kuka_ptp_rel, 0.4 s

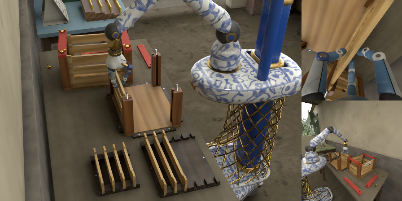R joints 10 40 13 89 -9 53 5, 573 -8 953, -2 1 -100, 100 1 -2, 29, tips 0 -24 147, 19 11 146, -19 11 146. Torso joints 580. Base. Camera 818 1474 1953, -21 -78 -59, -97 26 0

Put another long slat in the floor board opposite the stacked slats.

PTP_REL {A1 0.14, A2 -1.62, A3 0.23, A4 -0.58, A5 0.42, A6 2.14, A7 -0.27}
GRIP(36.3)
SET_thumb({thumb_x 0.0, thumb_y -3.1, thumb_z 0.0})
SET_index({index_x 3.8, index_y 2.9, index_z 0.5})
SET_middle({middle_x -3.8, middle_y 2.7, middle_z 0.9})
